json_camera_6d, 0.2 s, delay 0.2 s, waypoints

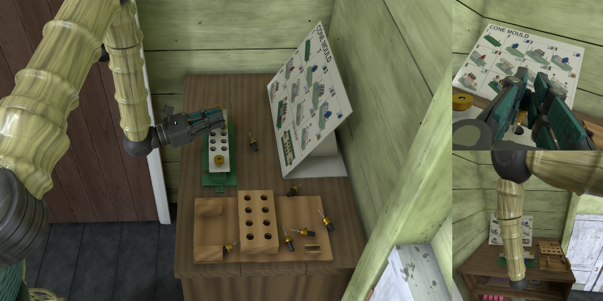R -28 -94 1290, 95 -31 10, 30 71 -63, 12. Base. Camera 1852, 0 -67 -74
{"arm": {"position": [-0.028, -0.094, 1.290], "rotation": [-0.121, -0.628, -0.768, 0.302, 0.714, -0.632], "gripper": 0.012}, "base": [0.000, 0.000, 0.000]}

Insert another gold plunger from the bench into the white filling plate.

{"arm": {"position": [-0.028, -0.082, 1.302], "rotation": [-0.080, -0.636, -0.768, 0.304, 0.718, -0.626], "gripper": 0.007}, "base": [0.000, 0.000, 0.000]}
